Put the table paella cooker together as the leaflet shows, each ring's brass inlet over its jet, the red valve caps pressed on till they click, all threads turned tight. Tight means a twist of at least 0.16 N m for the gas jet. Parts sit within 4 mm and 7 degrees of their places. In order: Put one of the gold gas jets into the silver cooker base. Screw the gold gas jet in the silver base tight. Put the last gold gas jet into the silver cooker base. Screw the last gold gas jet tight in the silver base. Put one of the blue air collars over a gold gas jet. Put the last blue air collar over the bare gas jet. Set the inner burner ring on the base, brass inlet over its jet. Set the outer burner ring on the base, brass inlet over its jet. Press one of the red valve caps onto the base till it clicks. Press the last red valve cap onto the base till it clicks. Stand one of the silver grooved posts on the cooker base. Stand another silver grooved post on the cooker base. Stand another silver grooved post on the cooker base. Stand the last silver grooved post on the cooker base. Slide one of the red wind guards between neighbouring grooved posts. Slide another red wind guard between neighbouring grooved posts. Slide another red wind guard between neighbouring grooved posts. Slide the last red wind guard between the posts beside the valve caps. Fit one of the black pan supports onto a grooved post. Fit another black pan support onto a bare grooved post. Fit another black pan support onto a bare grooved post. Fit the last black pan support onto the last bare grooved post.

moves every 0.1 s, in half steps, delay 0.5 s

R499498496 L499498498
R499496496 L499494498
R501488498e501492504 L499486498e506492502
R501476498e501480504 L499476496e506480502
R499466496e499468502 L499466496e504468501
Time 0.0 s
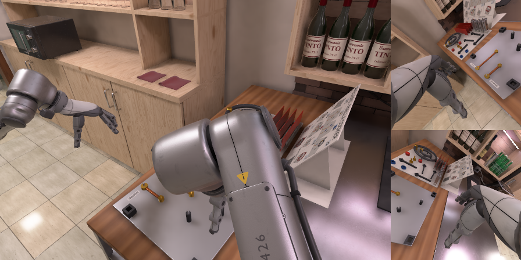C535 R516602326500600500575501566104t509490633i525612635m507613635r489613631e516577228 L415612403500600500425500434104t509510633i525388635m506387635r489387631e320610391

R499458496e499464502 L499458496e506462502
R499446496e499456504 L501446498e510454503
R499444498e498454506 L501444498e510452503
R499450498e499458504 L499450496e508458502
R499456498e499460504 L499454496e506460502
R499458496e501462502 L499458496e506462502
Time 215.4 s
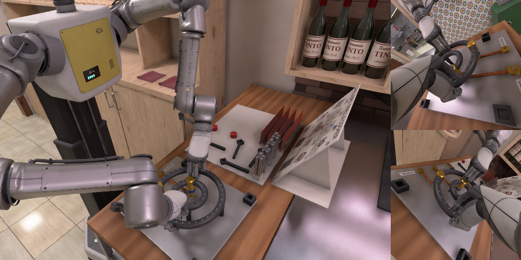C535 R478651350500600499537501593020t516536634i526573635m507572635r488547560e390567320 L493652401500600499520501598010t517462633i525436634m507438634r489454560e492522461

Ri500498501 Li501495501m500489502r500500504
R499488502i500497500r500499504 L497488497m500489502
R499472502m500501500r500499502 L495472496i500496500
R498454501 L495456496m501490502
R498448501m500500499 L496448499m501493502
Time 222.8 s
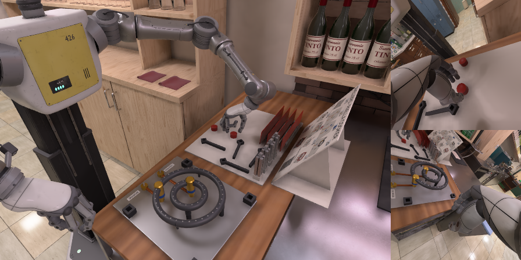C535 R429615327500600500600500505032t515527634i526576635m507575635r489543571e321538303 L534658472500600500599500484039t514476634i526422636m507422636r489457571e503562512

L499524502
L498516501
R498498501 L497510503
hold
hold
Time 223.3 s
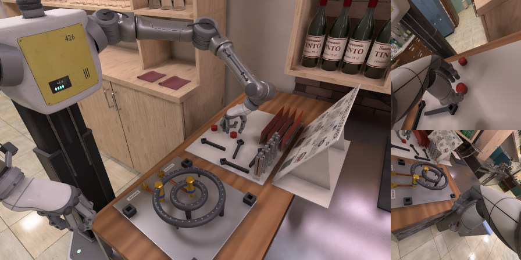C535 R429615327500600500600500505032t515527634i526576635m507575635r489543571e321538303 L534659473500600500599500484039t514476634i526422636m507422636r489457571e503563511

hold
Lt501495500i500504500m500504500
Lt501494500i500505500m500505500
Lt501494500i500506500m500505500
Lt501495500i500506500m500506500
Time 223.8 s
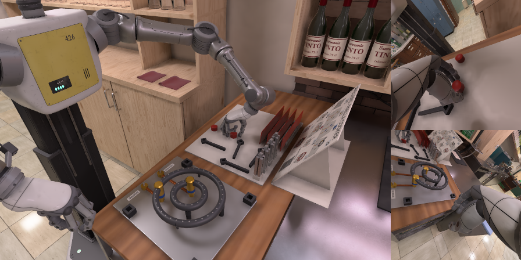C535 R429615327500600500600500505032t515527634i526576635m507575635r489543571e321538303 L534664473500600500599500484039t514476634i526422636m507422636r489457571e502566510

Lt501495500i500506500m500506500
Lt500499499i500502499m500501499
Lt501490497i499504498m500503498r500500499
Lt502481494i499508497m499507496r500500497
Lt502476492i498511497m499510496
Lt502478493r500500497
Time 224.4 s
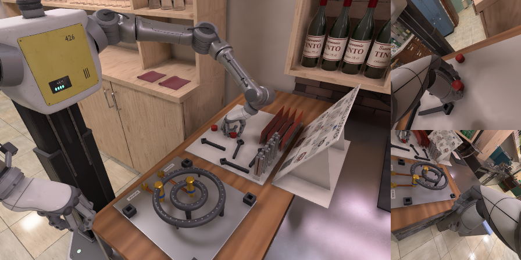C535 R429615327500600500600500505032t515527634i526576635m507575635r489543571e321538303 L534664473500600500599500484027t515471635i526428636m507427636r489457571e502566510

Lt502479493r500500497
Lt501483495i499509497m500509497r500500497
Lt501486496i499508498m500507498r500499497
Lt501486496r500499497
Lt500486496r500499497
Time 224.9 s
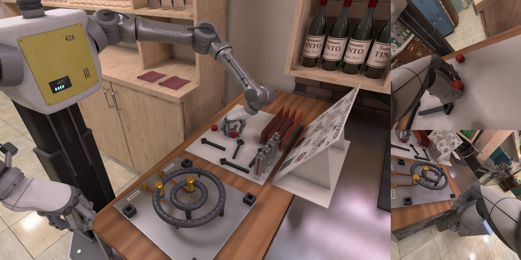C535 R429615327500600500600500505032t515527634i526576635m507575635r489543571e321538303 L534664473500600500599500484023t515469634i526429635m506429635r489457569e502566510

L496488499t500486496r500499497
L492468498t500486496
L476456483500496500500t500486496r500499499e503466511
L448458462500490500500t500486496r500498499e502464515
L421470442500484500500t500486496e501470513
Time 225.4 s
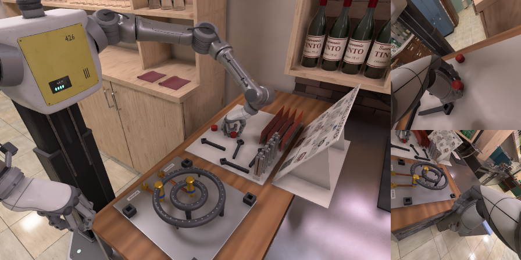C535 R429615327500600500600500505032t515527634i526576635m507575635r489543571e321538303 L534664473500600500599500484024t515468634i526429635m506429635r489456564e502566510

L404480427499480502500t500484496i499509498m500508497e500480506
L398486421499480502500t500481494i499510497m500510496e501490498
L394490420499480502500t501479494i498511497e502498492
L394492420498480501500t501479493m500510496e502496484
L392496419498478501500t501479493e504500478
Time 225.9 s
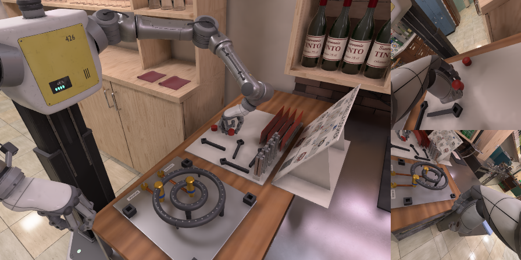C535 R429615327500600500600500505032t515527634i526576635m507575635r489543571e321538303 L529657469501600500599499487024t515469634i526429635m506429635r489454561e503560513

L394494418498478501500t501479493e505502468
L393498422499480502500t500479494e505510460
L394494420498480501500t500479494e504508455
L394496420498478501500t500479494e504506449
L397496423498480501500t500479493e503506445
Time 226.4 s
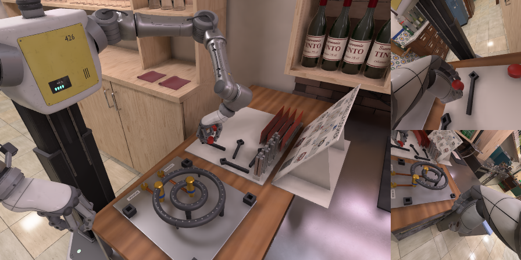C535 R429615327500600500600500505032t515527634i526576635m507575635r489543571e321538303 L504654449501600501600499504023t515468634i526430635m507429635r489453560e503556514

L404496429498482501500t500479493e501508438
L418498439498484501500t500479493e499508444
L435500452498486501500t500479493e498510456
L457504469t500479493e498510470
L475508485496496501500t500479493e497512480
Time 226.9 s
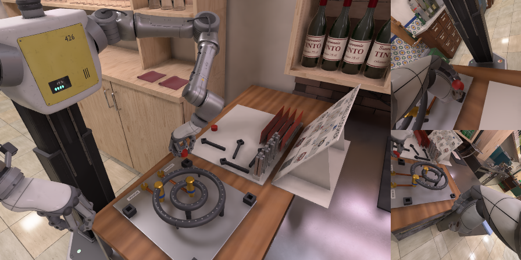C535 R429615327500600500600500505032t515527634i526576635m507575635r489543571e321538303 L478653428501600501597499523023t515468634i525430635m507429635r489453560e504556503

L489510495t499483494i499509497m500509497
L494508500t499486496i499508498m500507498
L498504501t499486496
Lt499486496i499507498
Lt499486496
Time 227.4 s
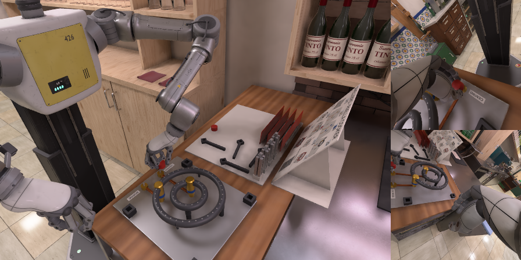C535 R429615326500600500600500505032t515527634i526576635m507575635r489543571e321538303 L460653414500600501594499534023t515468634i525429635m507429635r489453560e504557491

Lt499486496
Lt499486496
Lt499486496
Lt499486496
Lt499486496
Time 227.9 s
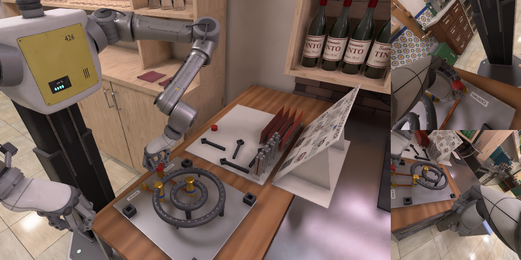C535 R429615327500600500600500505032t515527634i526576635m507575635r489543571e321538303 L458655412500600500594500535024t515469634i526430635m507429635r489453560e504559490

Lt499486496
Lt499486496
Lt499486496
L501500504t499486496
Lt499486496
Lt499486496
Lt499486496
Lt499486496
Lt499486496
L499502504498500499500t499486496
L501508504496500501500t499486496
L501510504496500501500t499486496
L499510502t499486496
L499510502498500499500t499486496
L499512502t499486496
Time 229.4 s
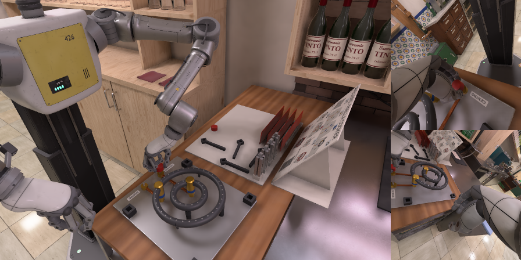C535 R429615327500600500600500505032t515527634i526576635m507575635r489543571e321538303 L458655413500600499594500535024t515469634i526430635m507429635r489453560e504559490

L499512502t499486496
L499510502t499486496
L499510504t499486496
L499510504t499486496
L499512502t499484496i499508498m499508497
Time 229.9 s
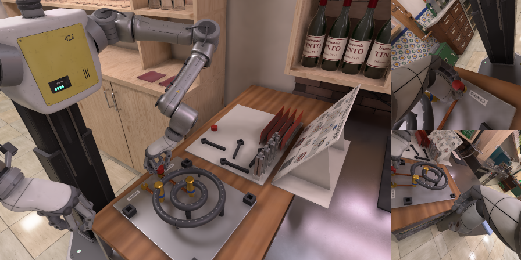C535 R429615327500600500600500505032t515527634i526576635m507575635r489543571e321538303 L459658413500600497594501535024t515469634i526430635m507429635r489453560e504561491

Lt499482495i498509498m499509497
Lt499479493i498510497m499510496
L499500502t499479493
Lt499479494
Lt499479494
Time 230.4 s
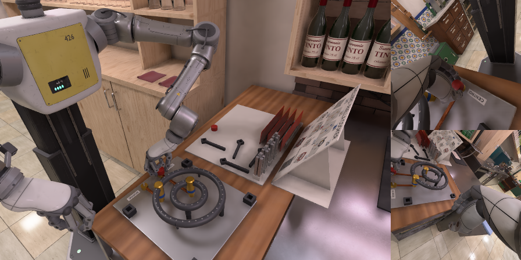C535 R429615327500600500600500505032t515527634i526576635m507575635r489543571e321538303 L459660413500600497594502535023t515469634i526430635m507429635r489453560e504563491

Lt499479493
Lt499479493
Lt499479493m500509497
L499498502t499479493
Lt499479493
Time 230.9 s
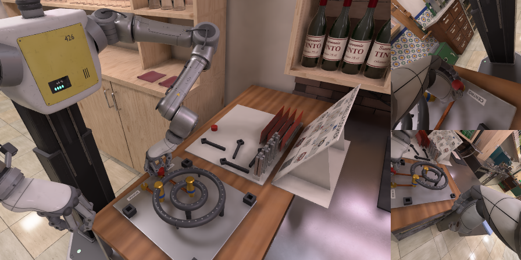C535 R429615327500600500600500505032t515527634i526576635m507575635r489543571e321538303 L459660413500600497594501535023t515469634i526430635m506429634r489453560e504563491

Lt499479493
Lt499479493
Lt499479493
Lt499479493
Lt499479493
Lt498479493
Lt499482495i499509498m500508497
Lt499493498i499504499m500504499
Lt500501500i499500500m499500500
Li500499500m500499500
hold
Lt500500499i500499500m500499500
Lt500502500i500498500m500498500
Lt499506500i500494500m500494500r500501502
Li500493500r500503506
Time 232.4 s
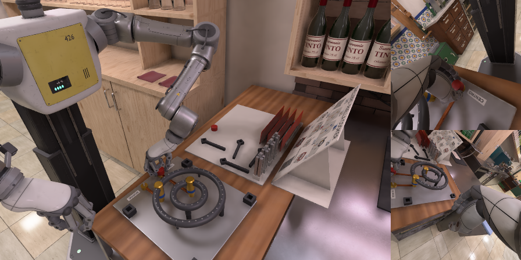C535 R429615327500600500600500505032t515527634i526576635m507575635r489543571e321538303 L459660413500600497594501535026t515471634i526429635m506428635r489453560e504563491

Li500496500m500497500r500503507
L499498504r500502507
L499482504r500501505
L501462504
L514452523500508500500r500500502
L532452549500518500500
L553470575500530500500e502476551
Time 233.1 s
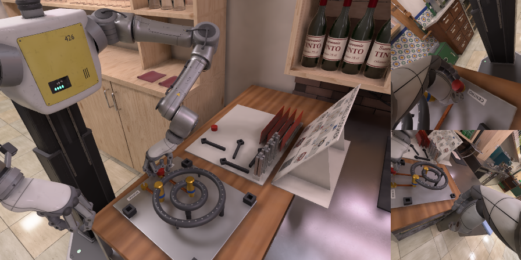C535 R429615327500600500600500505032t515527634i526576635m507575635r489543571e321538303 L459660413500600497594501535039t514476634i526421635m507422635r489456566e504563491

L568488596502538501500e500482558
L576502607502542501500e497492555
L575504609502544501500e495494553
L575506609504544499500e495490546
L577506609505544497500e494490542
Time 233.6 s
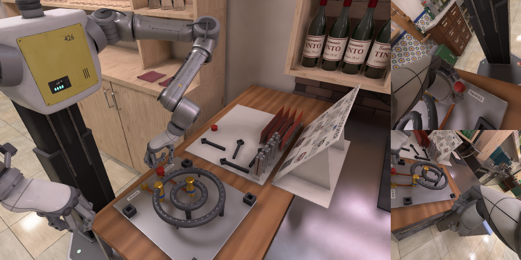C535 R429615326500600500600500505032t515527634i526576635m507575635r489543571e321538303 L462652417500600497595501530039t514477634i526422635m507422635r489457571e505558496

L577504609505542497500e493490538
L576504611502542499500e493488540
L576504611502544499500e492488535
L577504609502544499500e493490533
L574502604505542497500e492490529
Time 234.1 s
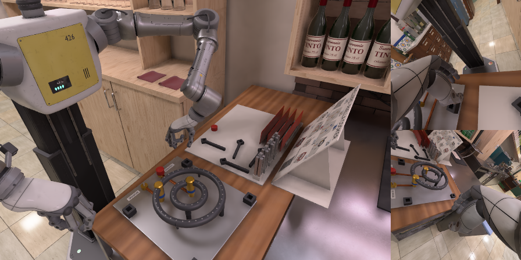C535 R429615327500600500600500505032t515527634i526576635m507575635r489543571e321538303 L480651442499600497600501495039t514477634i526422635m507422635r489457571e504554512

L566506598505538497500e492496529
L555506578503530497500e494496521
Re505506497 L539516559502522499500e497506512
L523518536502514499500
L510516517502508499500
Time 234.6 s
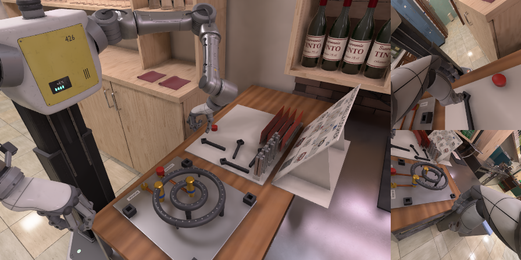C535 R429615327501600500600499505032t515527634i526576635m507575635r489543571e321538303 L500652470499600498591500458039t514477634i526422635m507422635r489457571e501551523

L502514507
L499508502
hold
hold
hold
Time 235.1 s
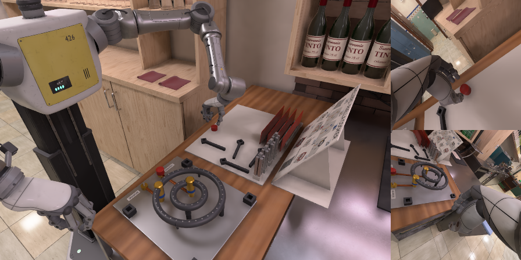C535 R429615327500600500600500505032t515527634i526576635m507575635r489543571e321538303 L512655487499600499578500438039t514477634i526422635m507422635r489457571e499551528

L499516502
L499530502
L499532502
L500520500
L498512501
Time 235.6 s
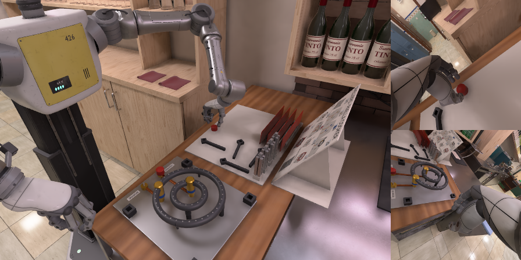C535 R429615327500600500600500505032t515527634i526576635m507575635r489543571e321538303 L512657488500600500578501437039t514477634i526422635m507422635r489457571e500552528

hold
L499500502
hold
hold
L498500501
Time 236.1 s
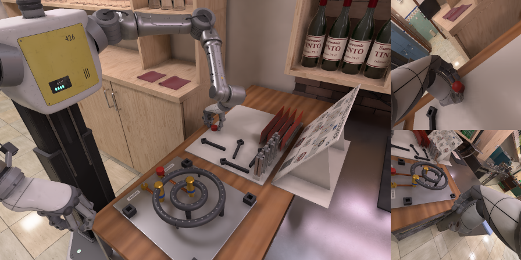C535 R429615327500600500600500505032t515527634i526576635m507575635r489543571e321538303 L513663488499600500578501437039t514477634i526422635m507422635r489457571e500556526

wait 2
Lt500498500i499504500m500503500
Lt501496500i499505500m500504500
Li500505500m500504500
Li500505500m500504500
Lt500497500i500505500m500504500
Li500505500m500504500
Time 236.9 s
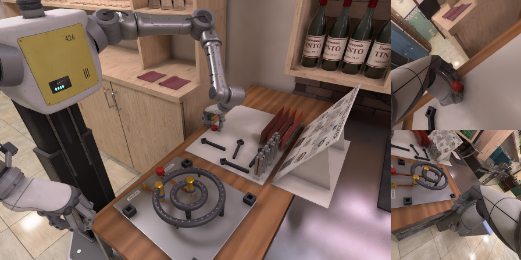C535 R429615327500600500600500505032t515527634i526576635m507575635r489543571e321538303 L513664488500600500578501437039t514477634i526422635m507422635r489457571e500557526

Lt500497500i500505500m500504500
Li500502499m500501499
Lt501488497i499505498m500504498r500500498
Lt502479494i498508497m500508497r500500497
Lt502478494i498510497m500509497r500500497
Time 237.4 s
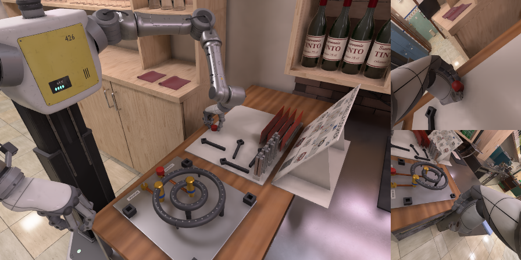C535 R429615327500600500600500505032t515527634i526576635m507575635r489543571e321538303 L513664488500600500578501437028t515473634i525429635m506428635r489457571e500557526

Lt502479494i499511497m500510497r500500497
Lt501479494m500511496r500500497
Lt501480494r500500497
Lt501479494r500499497
L498486499t502479494r500499497
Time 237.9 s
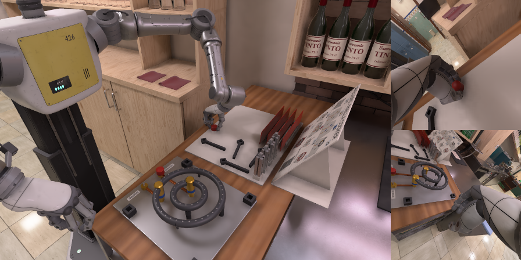C535 R429615327500600500600500505032t515527634i526576635m507575635r489543571e321538303 L513664488500600500578500437024t515470634i525432635m507430635r489457569e500557526

L495466496498498499500t502479494r500499497
L480456476498492499500t502479494r500499497
L457460448500482500500t502479494e507480483
L436470419502474501500t502479494r500499499e511488468
L426478402500468500500t502479494r500498499e513500456
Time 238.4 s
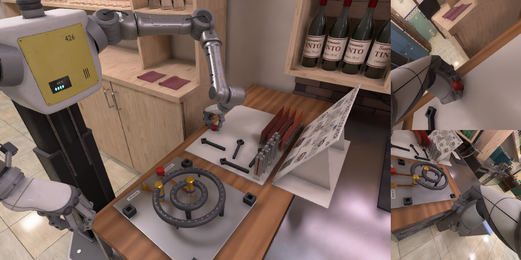C535 R429615327500600500600500505032t515527634i526576635m507575635r489543571e321538303 L513664488500600500578501437023t515470634i526432635m507430635r489456565e500557526

L419484396499466502500t502479494e512510451
L417488395499464502500t502479494e511510453
L417490395498464501500t502479493e510514449
L417490395498464501500t502479493e509518446
L418488394498464501500t502479494e508514442
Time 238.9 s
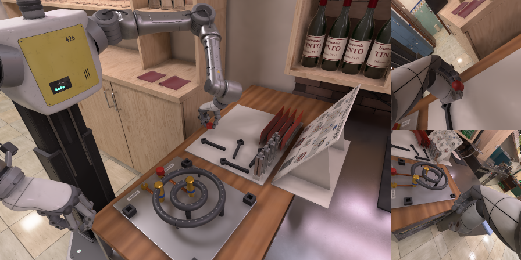C535 R429615327500600500600500505032t515527634i526576635m507575635r489543571e321538303 L505656478501600500584499446023t515470634i526432635m507430635r489455561e501552525

L416490395498464501500t502479494e506518441
L418488394498464501500t502479494e505514439
L416490393498462501500t502479493e502518434
L418492394498462501500t502479493e500514427
L417494395498464501500t502479493e497518424
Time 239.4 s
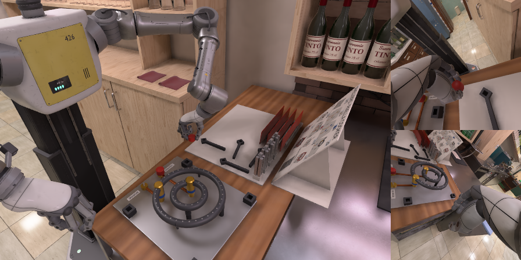C535 R429615327500600500600500505032t515527634i526576635m507575635r489543571e321538303 L485652451501600500597499474023t515470634i526432635m507430635r489453560e503554512

L421500398496466501500t502479494e494516426
L424506403496466501500t502479494e490516424
L434512419496472501500t502479494e487516428
L447514437498478501500t502479494
L464516459496484501500t503479493
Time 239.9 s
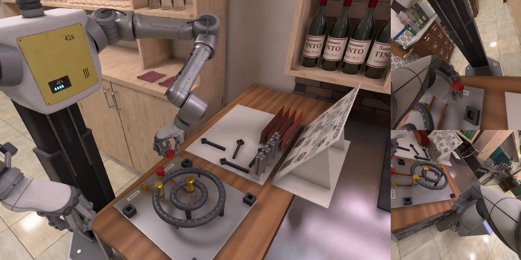C535 R429615327500600500600500505032t515527634i526576635m507575635r489543571e321538303 L465650424501600501600499506023t515470634i526432635m507430635r489453560e505557495

L481514478t503479493
L491512493498496499500t503479493
L496508499498498499500t503479494
L498504499t503479494
L499502502t503479494
